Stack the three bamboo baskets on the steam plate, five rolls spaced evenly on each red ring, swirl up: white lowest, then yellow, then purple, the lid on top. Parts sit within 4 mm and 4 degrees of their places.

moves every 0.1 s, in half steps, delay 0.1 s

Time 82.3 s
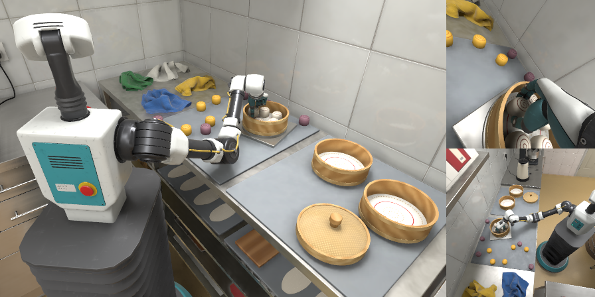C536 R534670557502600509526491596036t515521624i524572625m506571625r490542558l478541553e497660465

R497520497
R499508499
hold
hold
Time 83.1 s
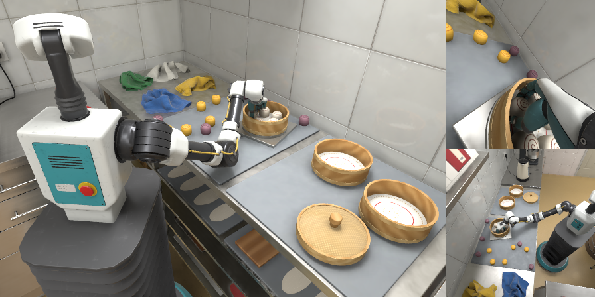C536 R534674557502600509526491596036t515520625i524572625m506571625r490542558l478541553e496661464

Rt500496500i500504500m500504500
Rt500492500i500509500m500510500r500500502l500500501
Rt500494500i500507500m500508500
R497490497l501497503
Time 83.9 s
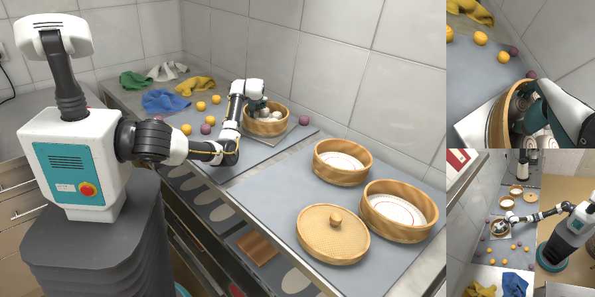C536 R534671557502600509526491596053t515512625i524581626m506581625r490541562l478539558e497661465

R506448494r500500502
R529454484r500500502l501500501
R553464472500498497500
R579470458499496493500r500499501
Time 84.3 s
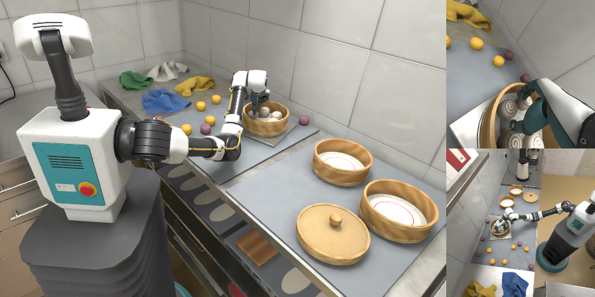C536 R537662556502600509526491596054t515512625i524581626m506581625r490541564l479539559e499656467

R595472452500494489500r500499501
R603472446500492486500r500499501
R606474443502492484500
R605478445500492486500
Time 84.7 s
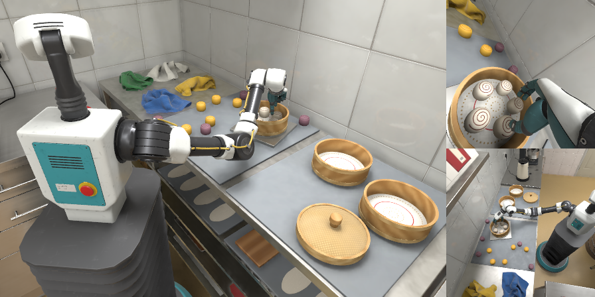C536 R559657545510599509520489597054t515512625i524581626m506581625r490540566l479539560e511648458

R603482446500492486500
R595488452502492487500
R582496456502494487500
R557506468
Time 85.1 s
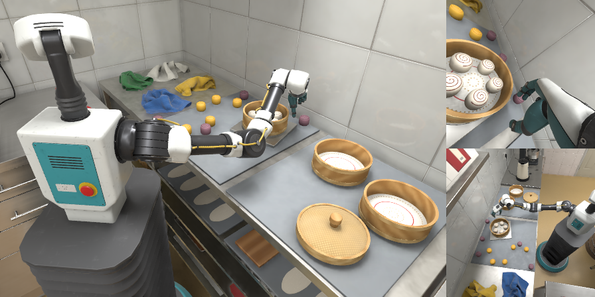C536 R579656536518598510514487598054t515512625i524581626m506581625r490540566l479539560e518641453

R533512480
R512510492
hold
hold
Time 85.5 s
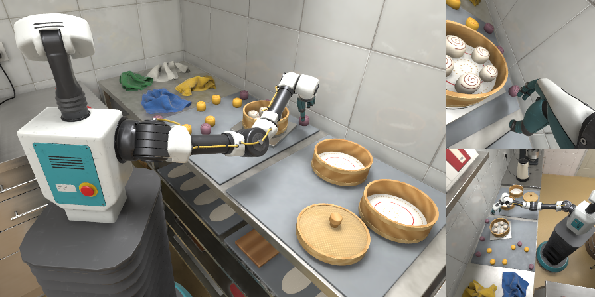C536 R584658533519598510514487598054t515512625i524581626m506581625r490540566l479539560e519640452

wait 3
R494496497
hold
hold
R496494496
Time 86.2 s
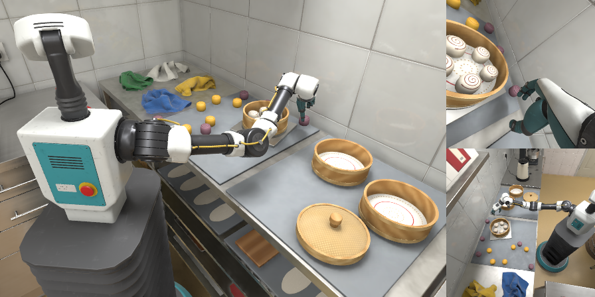C536 R583658533520598510514487598054t515512625i524581626m506581625r490540566l479539560e519640452

hold
hold
B503497505
B511488518
B522477535
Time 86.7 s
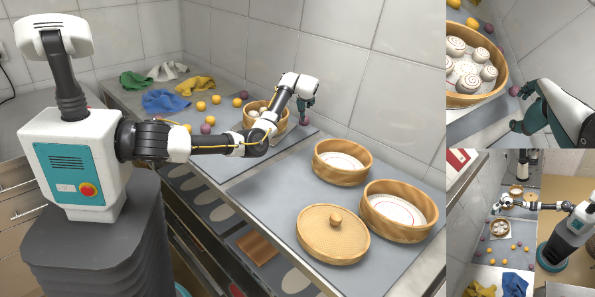C536 R582657535520597511513487598054t515512625i524581626m506581625r490540566l479539560e520640456

B529470546
B529470545
B521478533
hold
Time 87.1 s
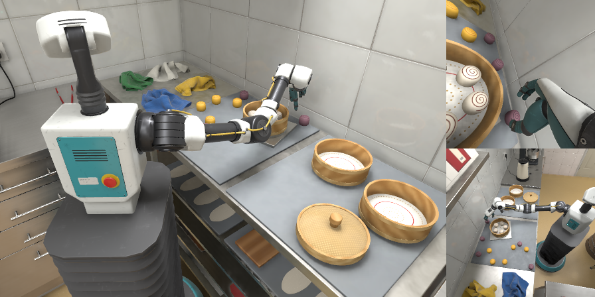C536 R580659568517598512501487599054t515512625i524581625m506581625r490540566l479539560e526640479

R484478480
hold
hold
hold
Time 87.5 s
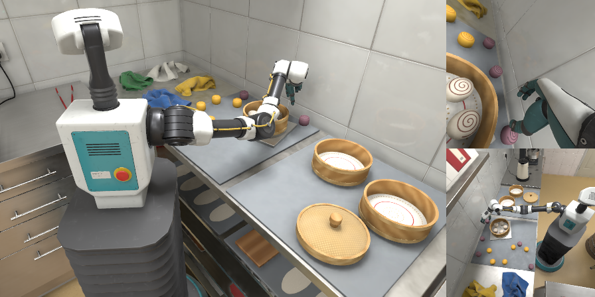C536 R577656568519597513500487599054t515512625i524581625m506581625r490540566l479539560e527641478

hold
hold
hold
hold
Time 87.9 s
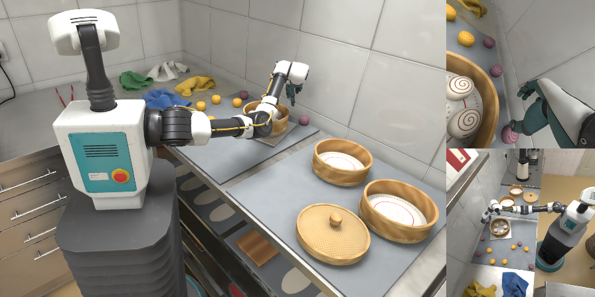C536 R579659570518598513500487599054t515512625i524581625m506581625r490540566l479539560e526640480

hold
hold
R506506494
R517516492501498499500
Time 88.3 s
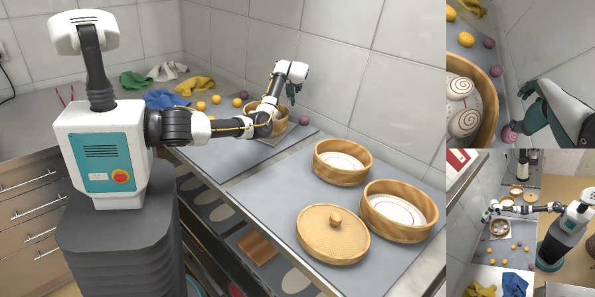C536 R578657569518597513500487599054t515512625i524581625m506581625r490540566l479539560e526640479

R536528485502498496500
R547538480502496493500
R556546477502496493500
R557548476502496493500
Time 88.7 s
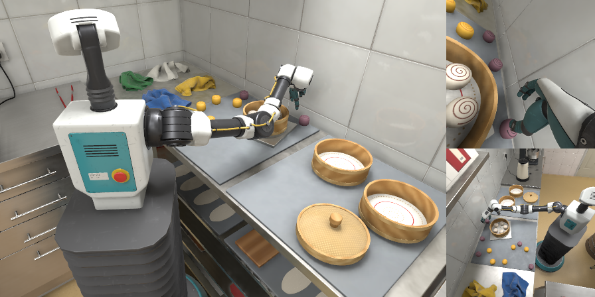C536 R586664567520597514497487599054t515512625i524581625m506581625r490540566l479539560e527639479

R547540480
R532528484500498494500
R514514489
R503502492
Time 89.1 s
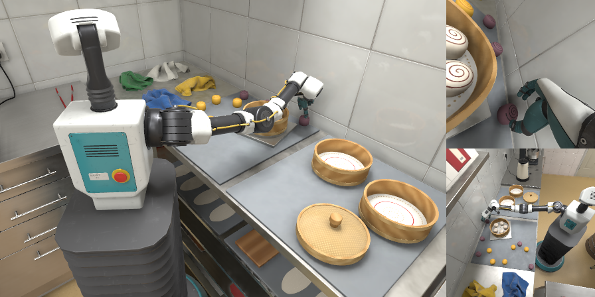C536 R596672564523596515495486599054t515512625i524581625m506581625r490540566l479539560e526634482

R497496494
R494496494500500500500
hold
hold
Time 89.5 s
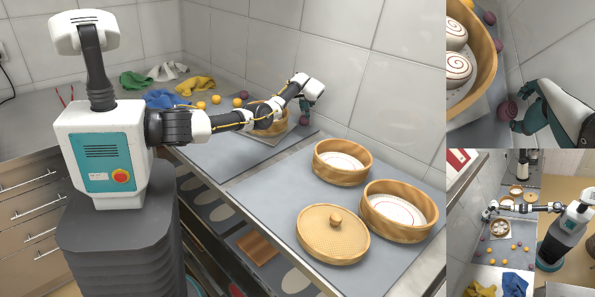C536 R596673564524596515495486599054t515512625i524581625m506581625r490540566l479539560e526633483

R494494494
hold
hold
R493508496t500497500i500503500m501503500
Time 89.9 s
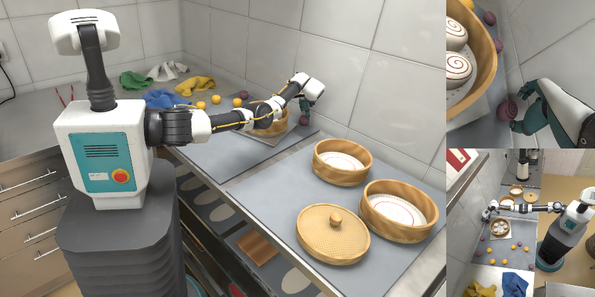C536 R597673564524596515495486599054t515512625i524581625m506581625r490540566l479539560e526633483

R492520494
R492532494
R493534493
R494528494
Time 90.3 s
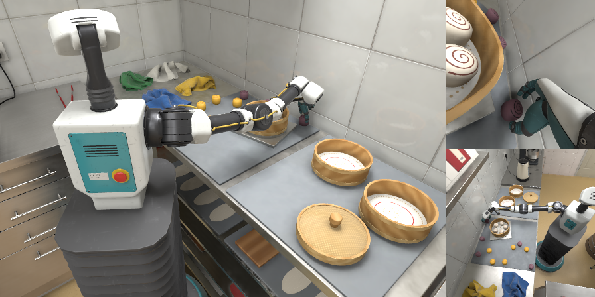C536 R596678564523596514495486599059t514510625i524584625m507584625r490540566l479539560e526634483

R494518494
R493506496
hold
hold
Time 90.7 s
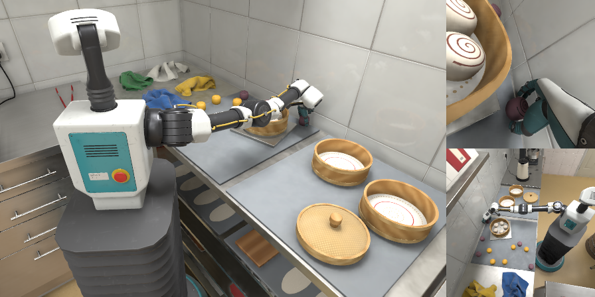C536 R596682564523596515495486599059t514510625i524584625m507584625r490540566l479539560e524631486

hold
R493494493
hold
Rt501505500i500495500m500495500
R493498493
Rt500505500i500495500m500495500
Rt500504500i500495500m500495500
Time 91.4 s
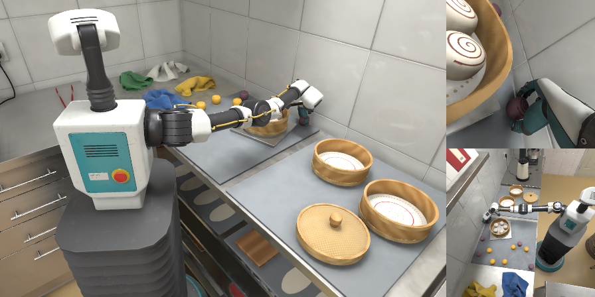C536 R597683564524596514495486599050t515514625i524579626m507579625r490540566l479539560e524631486

Rt500504500i500495500m500495500
Rt500504500i500495500m500495500
Rt500499500i500500499m500495500
Rt500502500i500499500m500499500
Rt501507499i499497500m500498499r500500499l500500499
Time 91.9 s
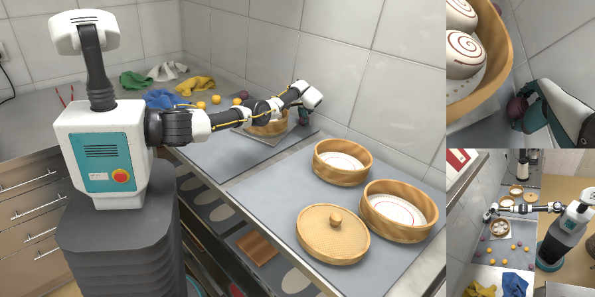C536 R597683564524596515495486599045t515515625i524576625m507574626r490540566l479539560e524631486

Rt501509499r500500497l500500497
R492488494i500496499m500497499
R492476494t500507499i500495499r500500497l501500497
R493456493r500500497l501501498
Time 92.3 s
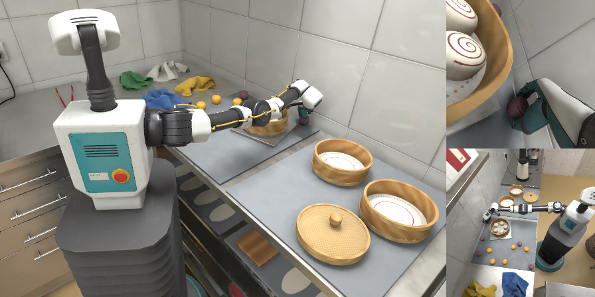C536 R596681564523596515495486599042t515517624i524574625m507574625r490540562l479539557e525632485

R493434490l500501498
R493418493r500501498l500501498
R493410493
R484418501501502501500
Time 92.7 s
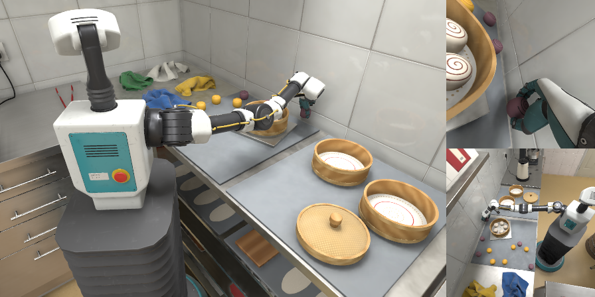C536 R596668564524596515495486599041t515518624i524574625m507573625r491541560l479540554e527632483

R473432506r499501499l500500499
R454450519500504500500
R437462529500506500500m499497500
R420474543500508500500
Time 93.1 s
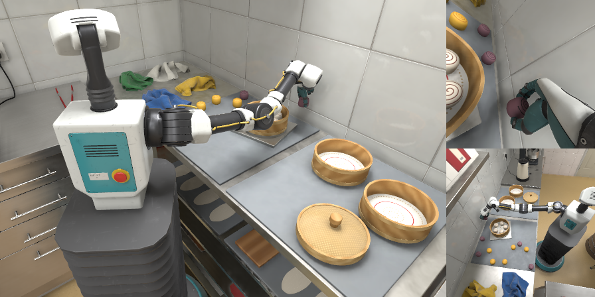C536 R589658568524596514498486599040t515518624i524573625m507573625r490542559l478541553e526635483

R408484551500510500500
R398492558500510500500
R394496557500510500500t501507499i500496499
R394498554500510500500
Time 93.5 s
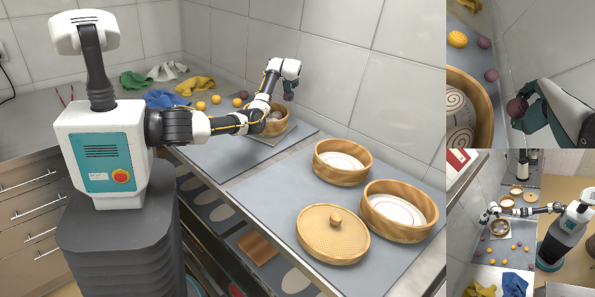C536 R574656577524596513503486599039t515519624i524573625m506572625r490542559l478541553e521640486

R394500548500510500500
R390500544500510500500
R387500541501510499500
R386500536501510499500
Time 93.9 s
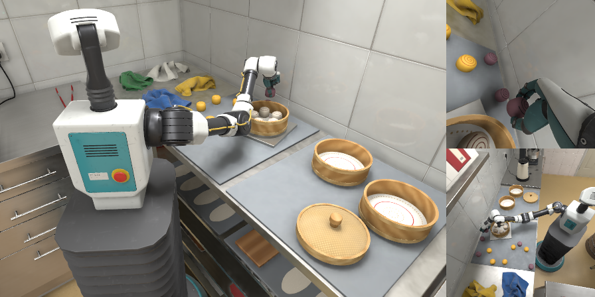C536 R550657588526596511511486598038t515519624i524572625m506572625r490542559l478541553e506649495

R386500531500510500500
R385500527500512500500
R385500521500512500500
R381502519500510500500t500505500m501498499
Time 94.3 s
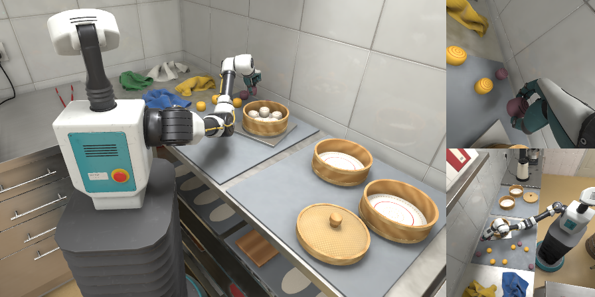C536 R529658594526596509519486597037t515520624i524572625m506572625r490542559l478541553e490653501

R382504518500510500500
R389508517500508500500
R399512516500508500500
R422518511
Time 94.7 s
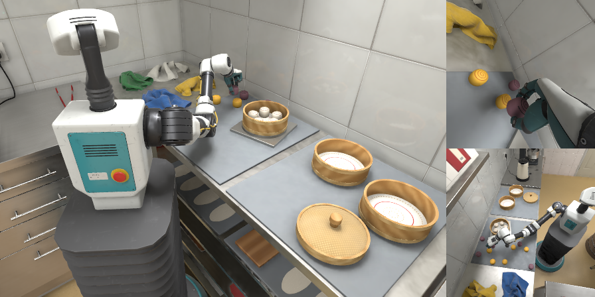C536 R507660598527596508524486596037t515520624i524572625m507571625r490542559l478541553e474656504

R452520504
R477518499
Rt500506499i499496500m500497500
hold
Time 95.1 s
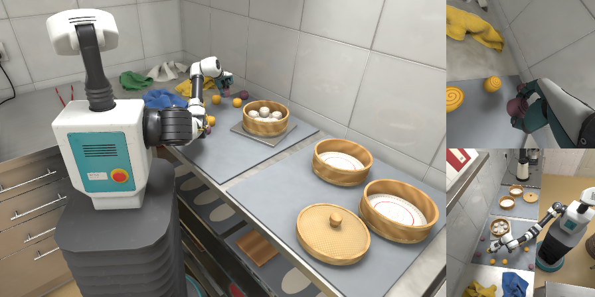C536 R501664599527596507525486596037t515520624i524572625m507571625r490542559l478541553e469657504

hold
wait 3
R499496499
R500496500
hold
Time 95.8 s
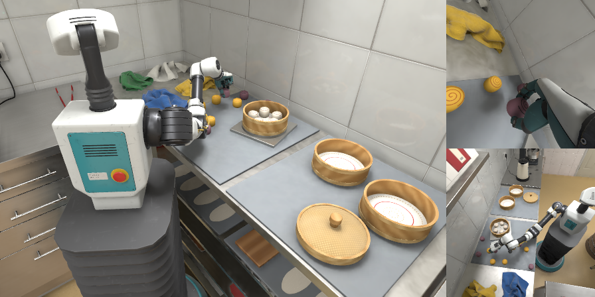C536 R501664599527596507525486596036t515520624i524571625m507571625r490542559l478541553e469657504

hold
hold
R499506499
R500522500
R500544500
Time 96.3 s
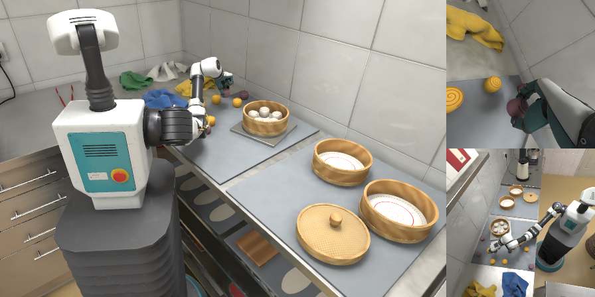C536 R501665600527596507525486596036t515520624i524571625m507570625r490542559l478541553e469658503

R500558500
R499556499
R497548497
R497532497
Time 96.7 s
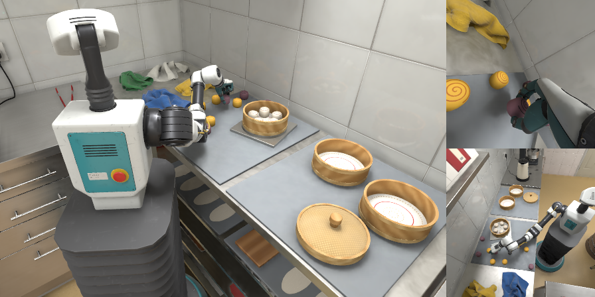C536 R502675600527596507525486596036t515520624i524571625m507570625r490542559l478541553e470661501

R497520497
R497506497
R497500497
hold
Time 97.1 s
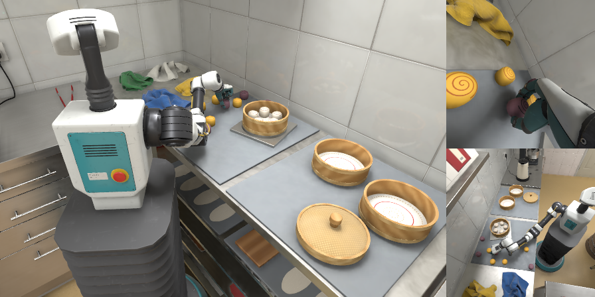C536 R501680600527596507525486596036t515520624i524571625m507570625r490542559l478541553e470663500

hold
R499498499t501503500i500498500m500499500
Rt500499500i500499500m500499500
Rt500498500i500502500m500502500
R497496497t500496500i500505500m500505500
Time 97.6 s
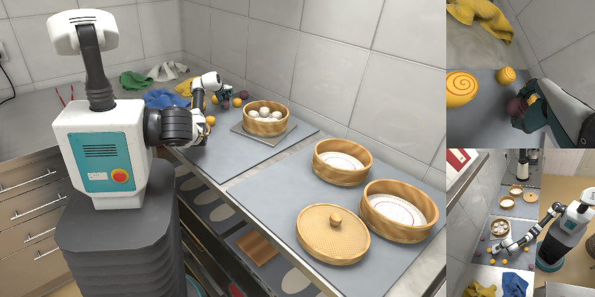C536 R501680600527596507525486596037t515519625i524571625m507571626r490542559l478541553e470664499

Rt500492500i500509500m500511500r500500502l500500501
Rt500494500l500500503
R497492497t500497500
R499484499m499501500r500500502l500500503
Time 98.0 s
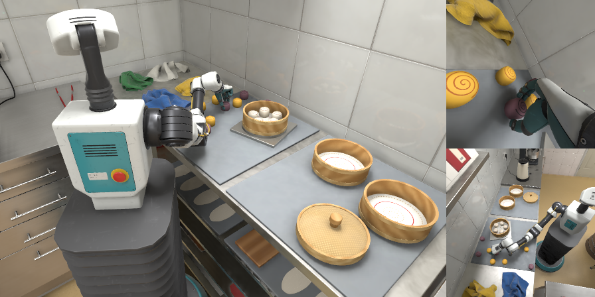C536 R501680600527596507525486596053t515512625i524580625m507581626r490541561l478540555e469664499

R499466499r500500502
R500448497r500500502
R499424496r500500502l501500501
R497410497r500500502
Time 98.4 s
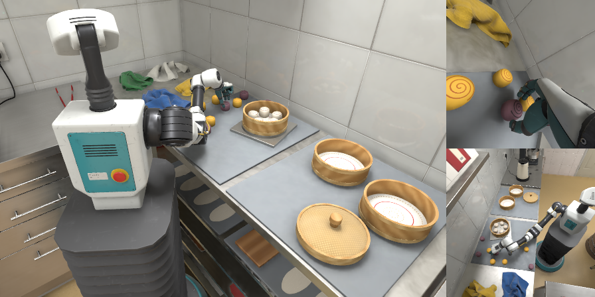C536 R501675600527596507525486596054t515512625i524581625m506581626r490541563l478540557e470662501

R497414497
R497436497r500499501l500499501
R497464497r500499501
R499480499
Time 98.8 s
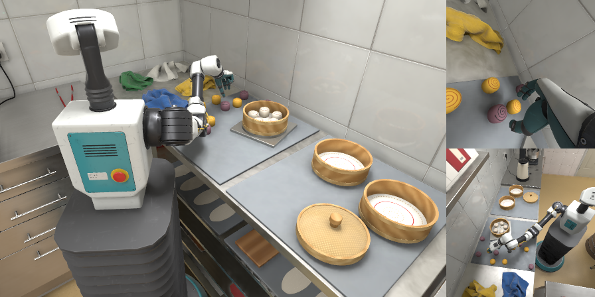C536 R501660600527596507525486596054t515512625i524581625m506581626r490541565l478540559e469654505

Rr500500501l501499501
Rr500500501
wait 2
Ri500502500
Rt500494501i499508501m500504500r500500503l500500501
Rt500486501i498513502m500512501r499501525l501498514
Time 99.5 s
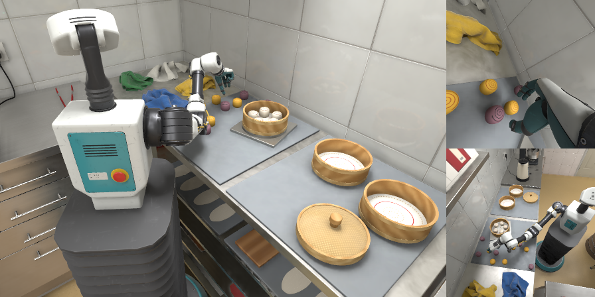C536 R501659600527596507525486596054t515512625i524582625m506581626r490540566l479539560e469654505

Rt500480499i498520499m499520500r497527551l499510538
Rt501482497i498517497m498520499r495556550l495542546
Rr498563527l491561528
Rm499506499l493552504
